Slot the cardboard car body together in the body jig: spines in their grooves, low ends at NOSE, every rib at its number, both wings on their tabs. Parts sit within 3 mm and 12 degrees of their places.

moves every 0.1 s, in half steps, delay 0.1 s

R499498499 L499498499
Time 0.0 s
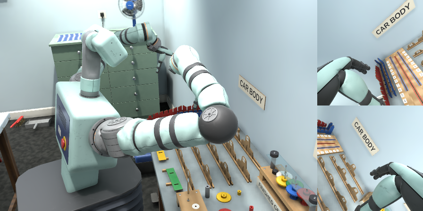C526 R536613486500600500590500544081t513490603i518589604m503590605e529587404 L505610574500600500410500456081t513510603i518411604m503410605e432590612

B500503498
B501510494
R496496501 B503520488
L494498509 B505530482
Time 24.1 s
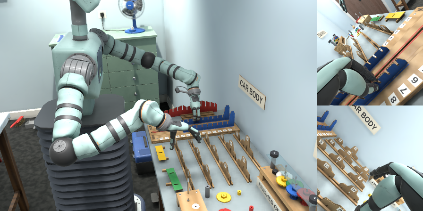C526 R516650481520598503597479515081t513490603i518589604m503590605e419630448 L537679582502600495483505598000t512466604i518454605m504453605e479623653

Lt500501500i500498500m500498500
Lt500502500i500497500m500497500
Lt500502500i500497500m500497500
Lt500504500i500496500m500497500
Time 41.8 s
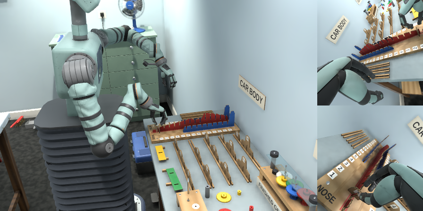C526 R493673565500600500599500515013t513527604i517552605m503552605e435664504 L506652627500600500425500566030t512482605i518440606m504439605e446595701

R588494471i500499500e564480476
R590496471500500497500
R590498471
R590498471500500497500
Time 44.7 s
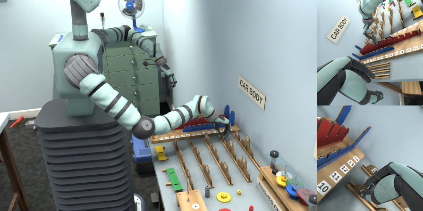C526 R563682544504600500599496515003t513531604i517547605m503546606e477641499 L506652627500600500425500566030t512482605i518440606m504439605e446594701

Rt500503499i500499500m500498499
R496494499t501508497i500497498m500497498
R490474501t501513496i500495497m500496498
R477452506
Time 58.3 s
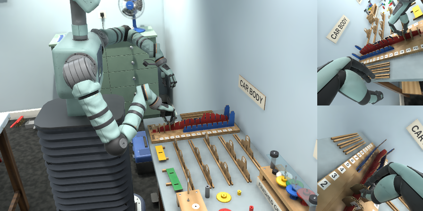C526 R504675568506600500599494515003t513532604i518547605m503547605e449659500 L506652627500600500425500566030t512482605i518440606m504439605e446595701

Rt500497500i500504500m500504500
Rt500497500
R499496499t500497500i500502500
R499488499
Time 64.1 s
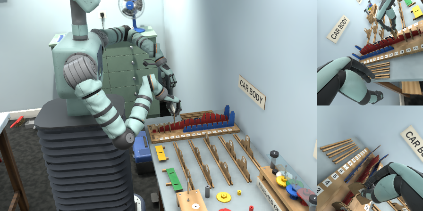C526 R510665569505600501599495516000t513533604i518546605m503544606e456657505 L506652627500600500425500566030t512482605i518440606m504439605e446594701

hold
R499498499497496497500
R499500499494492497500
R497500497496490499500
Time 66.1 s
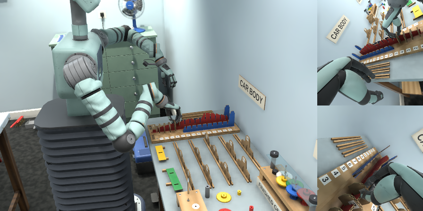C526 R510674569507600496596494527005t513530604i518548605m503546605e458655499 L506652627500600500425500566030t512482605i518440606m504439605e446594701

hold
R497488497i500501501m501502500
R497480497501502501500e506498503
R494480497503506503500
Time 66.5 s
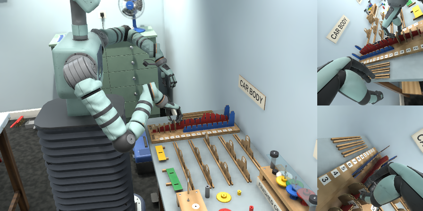C526 R510674569508600496596494527012t513527604i518551605m503552605e458655499 L506652627500600500425500566030t512482605i518440606m504439605e446594701

R490482499504510507500
R486490497506514508500
R486498497506516508500
R492504497
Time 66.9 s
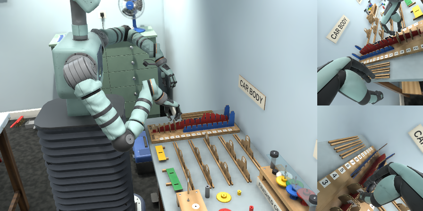C526 R508671569503600499598498520012t513527604i518552606m504552605e456657502 L506652627500600500425500566030t512482605i518440606m504439605e446594701

R497510497
R499510496500502500500
R499508499
R497506500
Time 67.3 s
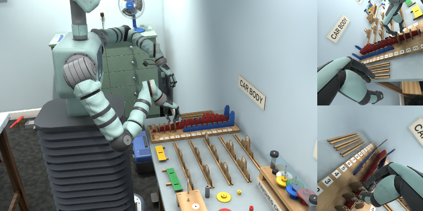C526 R507672569500600500599500515012t513527604i518552606m504552605e454658503 L506652627500600500425500566030t512482605i518440606m504439605e446595701

R499504499
Ri500501500
R497504497
Rm499502501
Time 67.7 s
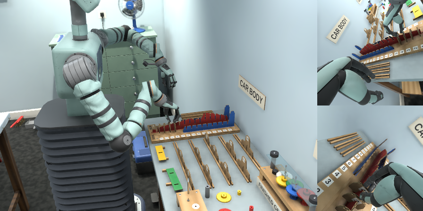C526 R507673569501600500599499515012t513527604i518551605m504551604e454658503 L506652627500600500425500566030t512482605i518440606m504439605e446595701

Ri500501500
R500502497m499502502
R508488489
R523474480i500501500m500503502
R547478464m501501500e531480474
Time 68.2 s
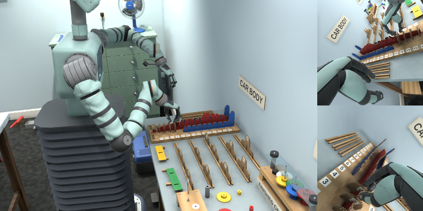C526 R509672568500600500599500515013t513527604i518552605m503553606e454658503 L506652627500600500425500566030t512482605i518440606m504439605e446595701

R568492449500498497500m501500499
R576502440m500499499
R576504440500500497500
R576504440
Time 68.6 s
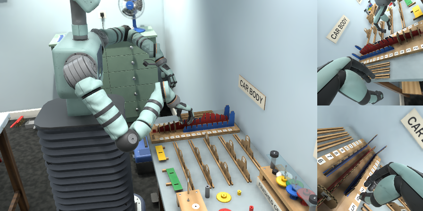C526 R524671557501600500599499516013t513527604i518553605m503553605e461652495 L506652627500600500425500566030t512482605i518440606m504439605e446594701

R575504442501500496500
R565504449
R554504457
R537506469
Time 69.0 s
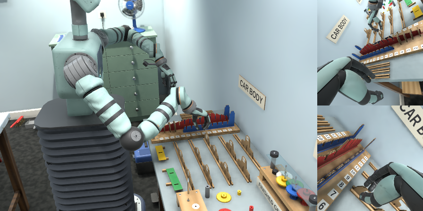C526 R540672545503600500599497516013t513527604i518553605m503552605e467646488 L506652627500600500425500566030t512482605i518440606m504439605e446594701

R523506480
R510502490
R501498496
hold
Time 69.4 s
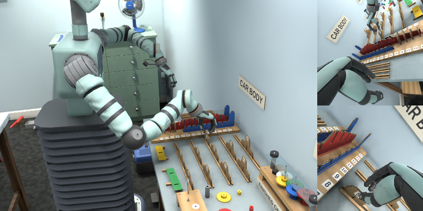C526 R545674542503600500599497516013t513527604i518553605m503552605e469644486 L506652627500600500425500566030t512482605i518440606m504439605e446594701

hold
R497510500501500499500
R499520501
R499520499
R499516499t500502500i500498500m500497500
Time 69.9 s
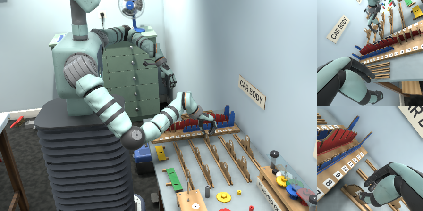C526 R545676542503600501599496516013t513527604i518553605m503552605e468644486 L506652627500600500425500566030t512482605i518440606m504439605e446594701

Rt500504500i500496500m500495500
R497500500501502499500t500504500i500496500m500495500
Rt500504500i500495500m500495500
R499498499500500500500t500504500i500495500m500495500
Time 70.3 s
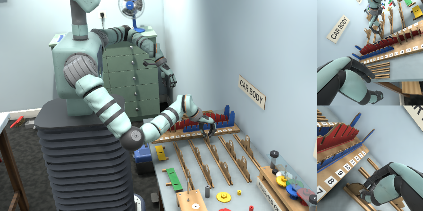C526 R545679542504600501599496515006t513530604i518549605m503548605e467645486 L506652627500600500425500566030t512482605i518440606m504439605e446594701

Rt500504500i500495500m500495500
Rt500499500i500495500m500500499
Rt500505498i500498499m501498499
R497494500t501510496i500496497m501497498
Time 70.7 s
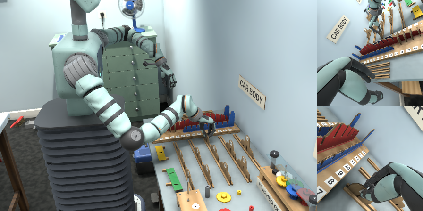C526 R545679542504600501599496515001t513531605i518545606m503545606e467645486 L506652627500600500425500566030t512482605i518440606m504439605e446594701

R493476504t501513495i499495497e507492496
R486454511t501511496m500496498
R466446531
R446446551499498499500i500493497
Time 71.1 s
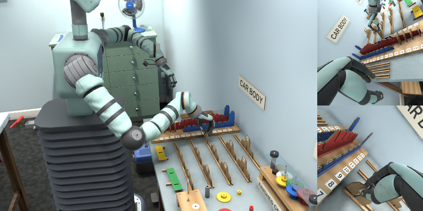C526 R545676543504600501599496515000t513533604i518545605m504545605e468644486 L506652627500600500425500566030t512482605i518440606m504439605e446594701

R438450557
R437454561501500499500
R434460564
R435470562
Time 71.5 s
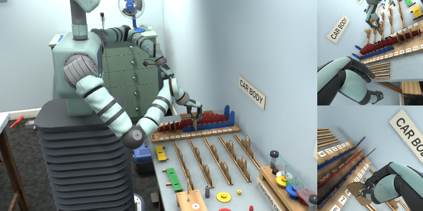C526 R531663555505600501599495516000t513533604i518545605m503545605e467648493 L506652627500600500425500566030t512482605i518440606m504439605e446594701

R441486557499500499500
R451502547
R466512531
R480516514
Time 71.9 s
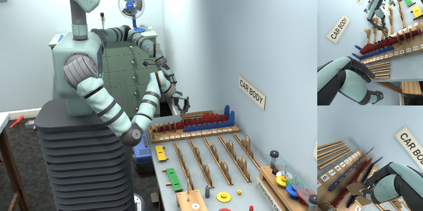C526 R519660568506600500599494515000t513533604i518545605m503545605e463653505 L506652627500600500425500566030t512482605i518440606m504439605e446594701

R492510503e501500493
hold
R500498497
hold
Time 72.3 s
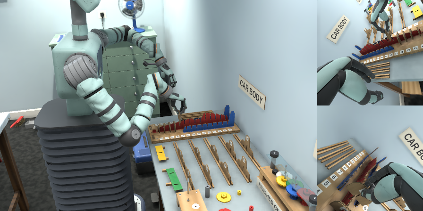C526 R516663570506600500599494515000t513533604i518545605m503545605e463653505 L506652627500600500425500566030t512482605i518440606m504439605e446595701

hold
hold
R499500499499496499500
R499500499497492497500
R497500497496492496500
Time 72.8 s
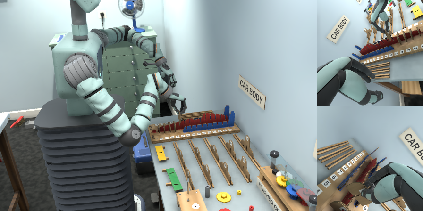C526 R516663570506600500598494517000t513533604i518545605m503545605e463653505 L506652627500600500425500566030t512482605i518440606m504439605e446594701

R497502497497494497500
R499514499
R499526499501498499500
R497528497
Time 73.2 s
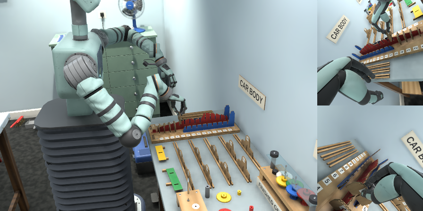C526 R516665570508600498597492521000t513533604i518545605m503545605e463653502 L506652627500600500425500566030t512482605i518440606m504439605e446594701

R497524497
R499522499
R499518499t501507498i499495499m500497499
R499512499t500502499i500498499m500499499
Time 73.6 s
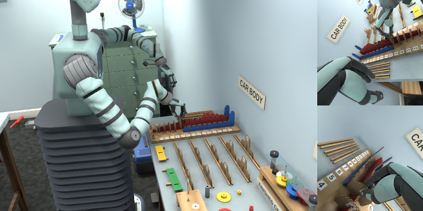C526 R516671570509600499597491522000t513533604i518545605m503545605e462653500 L506652627500600500425500566030t512482605i518440606m504439605e446594701

R499506499t500499500i500500499m500501500
Rt500499500i500501500m500502500
Rt500499500i500502500m500502500
Rt500498500i500503500m500503500
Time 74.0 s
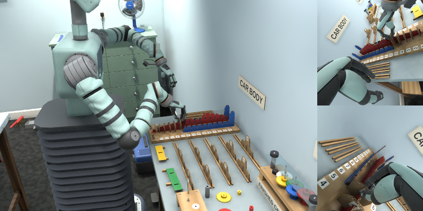C526 R516673570509600499597492522002t513531604i518546605m503546605e462653499 L506652627500600500425500566030t512482605i518440606m504439605e446594701

Rt500496500i500504500m500504500
Rt500497500m500504500
Rm500503500
R497488497i500501500
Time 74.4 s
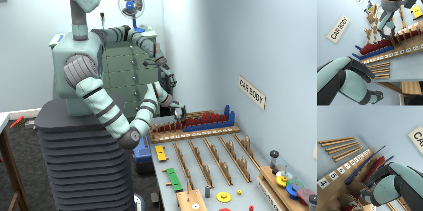C526 R516673570509600499597492522009t513528604i518550605m503550605e462653499 L506652627500600500425500566030t512482605i518440606m504439605e446594701

R497478497499502501500t500499500i500501500
R494478497500504506500
R490484499503506508500e500502511
R487492499504508510500
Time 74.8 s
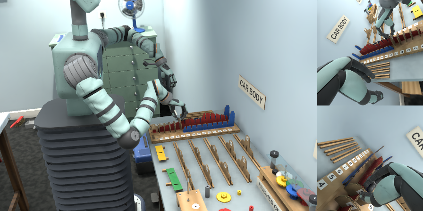C526 R516670570507600498598494520012t513527604i518551605m503552605e462653501 L506652627500600500425500566030t512482605i518440606m504439605e446594701

R489496497503508511500
R492504497
R496510499
R497512497
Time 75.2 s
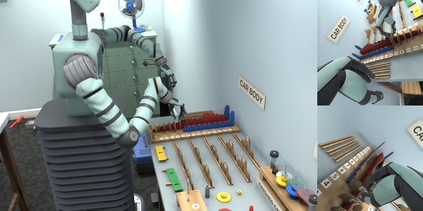C526 R514670570500600500599500516012t513527604i518552605m503552605e461654504 L506652627500600500425500566030t512482605i518440606m504439605e446594701

R497512497
R497510497
hold
R497504497
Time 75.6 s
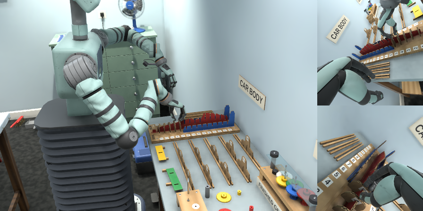C526 R514672570500600500599500516013t513527604i518552605m503553605e460655503 L506652627500600500425500566030t512482605i518440606m504439605e446594701

hold
Rm500498500
Ri499501501
R499502496
R506488483
R517478466500502500500
R535482442m501500500
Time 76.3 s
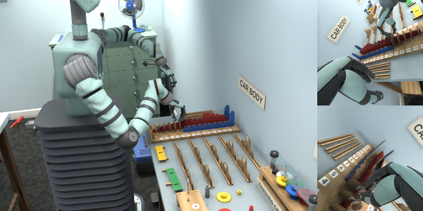C526 R514671569500600500599500516012t513527604i517552606m503551605e460654502 L506652627500600500425500566030t512482605i518440606m504439605e446595701

R549492419i501500499m500501500
R556498409500498497500e514468424
R558502408e511464424
R558502408500500497500e504466434
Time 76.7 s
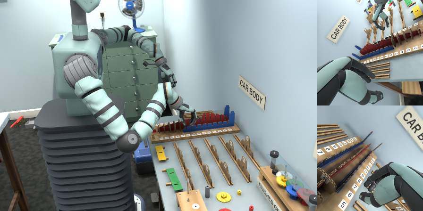C526 R527670550501600500599499516012t513527604i518552605m503552605e463650490 L506652627500600500425500566030t512482605i518440606m504439605e446594701

R556500409
R556500409
R555502411500500497500
R549502419
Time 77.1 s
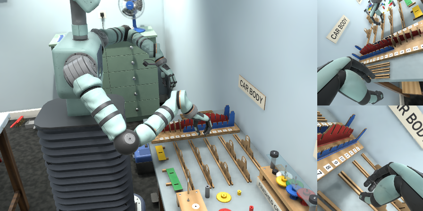C526 R540671530502600500599498516013t513527604i518552605m503552605e463642476 L506652627500600500425500566030t512482605i518440606m504439605e446594701

R542502429500500497500
R529502450
R517504469
R507502484
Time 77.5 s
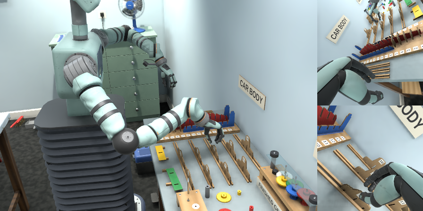C526 R549672517503600501599497516013t513527604i518552605m503552605e464637470 L506652626500600500425500566030t512482605i518440606m504439605e446594701

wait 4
R499498501
hold
hold
R497498500
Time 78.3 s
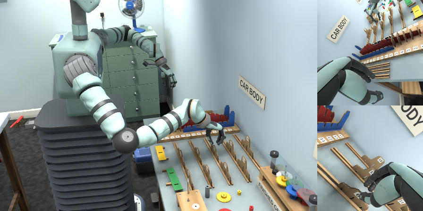C526 R549672516503600500599497516013t513527604i518552605m503552605e464637470 L506652627500600500425500566030t512482605i518440606m504439605e446594701

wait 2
R497508500
R497518500
R497520497500502500500
R497514497t500502500i500499500m500497500
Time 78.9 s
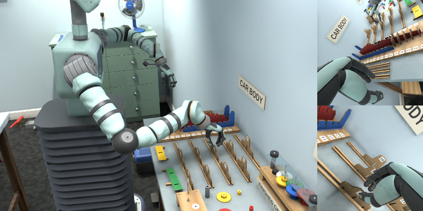C526 R549675516503600500599497516013t513527604i518552605m503552605e463638471 L506652627500600500425500566030t512482605i518440606m504439605e446594701

R497506500t500504500i500496500m500495500
Rm500495500
Rt499504500i500496500m500495500
Rt499503500i500496500m500495500
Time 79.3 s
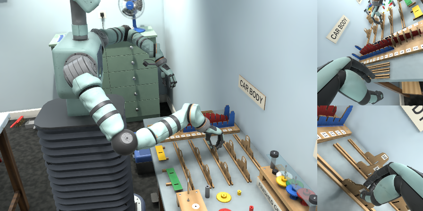C526 R549677516503600500599497515006t513530604i518549605m503548605e463639471 L506652627500600500425500566030t512482605i518440606m504439605e446594701

Rt500504500i500496500m500495500
Rt500499500i500496500m500500499
Rt500501500i500496500m500498499
R499494501t500506498i499498499m500497498
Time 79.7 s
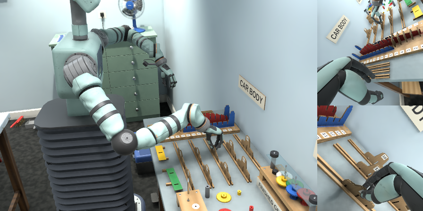C526 R549677516503600500599497515002t513531605i518545605m503545606e463639471 L506652627500600500425500566030t512482605i518440606m504439605e446594701

R496476507t501511497i499497498m501495499
R490460518t501513495i499496497m501495498
R478456543t501512496i500495498
R466460568i500493497
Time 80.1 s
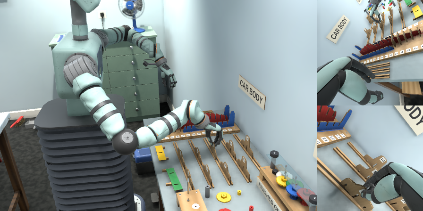C526 R548673518503600500599497515000t513533604i517545605m504544606e464638471 L506652627500600500425500566030t512482605i518440606m504439605e446594701

R461466579501500499500
R461468582
R461468582
R459468581
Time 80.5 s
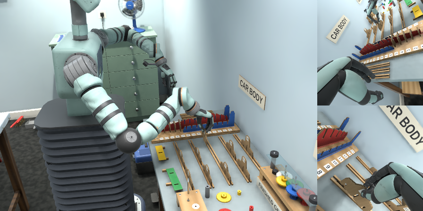C526 R540666534504600501599496515000t513533604i518545605m504544606e466641478 L506652627500600500425500566030t512482605i518440606m504439605e446594701

R458468582
R459468584501500499500
R459476584
R459484581e513510564
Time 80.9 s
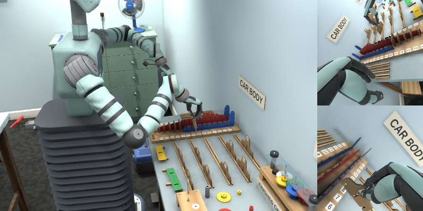C526 R533660551505600501599495515000t513533604i518545605m504544606e469645491 L506652627500600500425500566030t512482605i518440606m504439605e446594701

R464492571499498499500
R471498558500498497500
R482510535
R490518513
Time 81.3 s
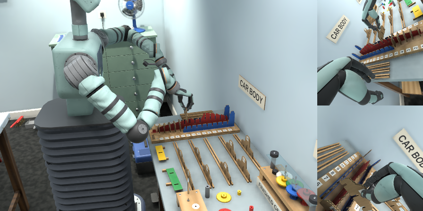C526 R524657569506600501599494515000t513533604i518545605m504544606e471648504 L506652627500600500425500566030t512482605i518440606m504439605e446594701

R496510501
hold
R499498499
hold
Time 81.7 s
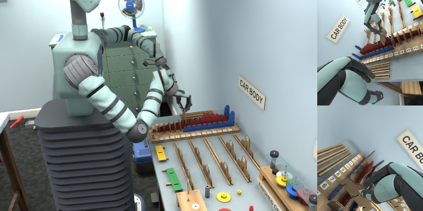C526 R523660571506600501599494515000t513533604i518545605m504544606e470648504 L506652627500600500425500566030t512482605i518440606m504439605e446594701

hold
hold
R499496496
R500496494
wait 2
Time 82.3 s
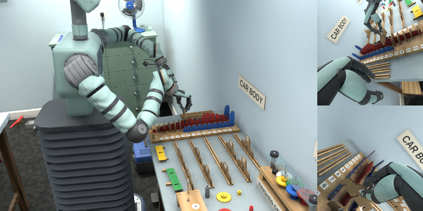C526 R523660571506600501599494515000t513533604i518545605m504544606e470648504 L506652627500600500425500566030t512482605i518440606m504439605e446594701

hold
R499498499497498500500
R497498500494496500500
R497500500493494499500
R497500500493492499500
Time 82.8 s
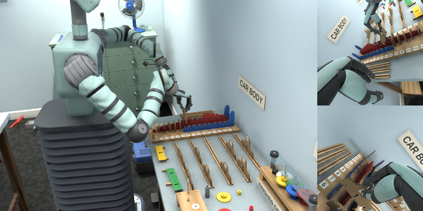C526 R523660571506600499598494517000t513533604i518545605m504544606e470648504 L506652627500600500425500566030t512482605i518440606m504439605e446594701

R499500499494494500500
R499502499497496500500
R499516499
R497532497
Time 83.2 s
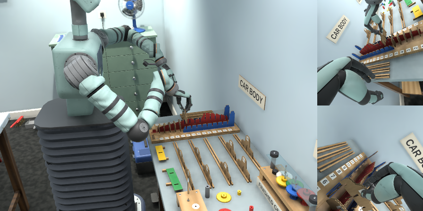C526 R523661571507600495597494522000t513533604i518545605m504544606e471647504 L506652627500600500425500566030t512482605i518440606m504439605e446594701

R497532497i499494498
R497528497
R499524499
R499520499e501498490
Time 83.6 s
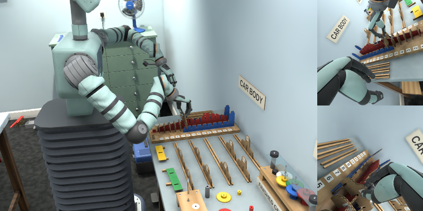C526 R523667571507600495597494522000t513533604i518545605m504544606e470648502 L506652627500600500425500566030t512482605i518440606m504439605e446594701

R499514499
R499506499
hold
hold
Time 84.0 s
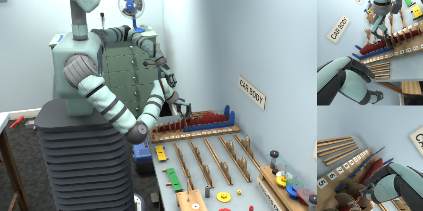C526 R523671571507600495597494522000t513533604i518545605m504544606e470648501 L506652627500600500425500566030t512482605i518440606m504439605e446594701

hold
Rt500505498i500497499m500497499
Rt500499500i500499500m500499500
Ri500501500m500501500
Rt500499500i500502500m500502500
Rt500498500i500503500m500503500
Rt500497500i500503500m500503500
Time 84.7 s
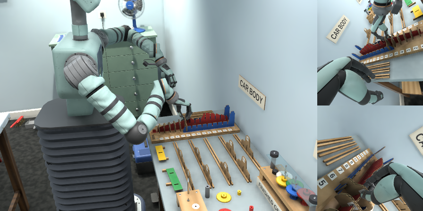C526 R523672571507600495597494522003t513530605i518547605m504546606e470648501 L506652627500600500425500566030t512482605i518440606m504439605e446594701

Rt500496500i500504500m500506499
Rt500498500
R497488497t500499500
R497480497i500501500
